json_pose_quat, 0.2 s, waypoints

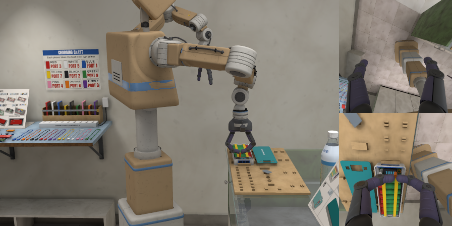R 278 -365 52, 0 -1 -100, -91 42 0, 2, tips 0 -10 130, 0 9 130. L 396 218 267, 0 0 -100, 0 -100 0, 126, tips 0 75 146, 0 -74 147. Base. Camera -525 -1775 580, 33 92 -22, 94 -35 -3
{"right": {"position": [0.278, -0.365, 0.052], "rotation": [0.001, 0.538, -0.843, 0.002], "gripper": 0.002, "thumb": [0.000, -0.010, 0.130], "index": [0.000, 0.009, 0.130]}, "left": {"position": [0.396, 0.218, 0.267], "rotation": [0.001, -1.000, 0.000, 0.001], "gripper": 0.126, "thumb": [0.000, 0.075, 0.146], "index": [0.000, -0.074, 0.147]}, "base": [0.000, 0.000, 0.000]}

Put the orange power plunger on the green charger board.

{"right": {"position": [0.272, -0.358, 0.046], "rotation": [-0.030, 0.538, -0.842, 0.043], "gripper": 0.000, "thumb": [0.000, -0.009, 0.130], "index": [0.000, 0.006, 0.129]}, "left": {"position": [0.396, 0.217, 0.267]}, "base": [0.000, 0.000, 0.001]}
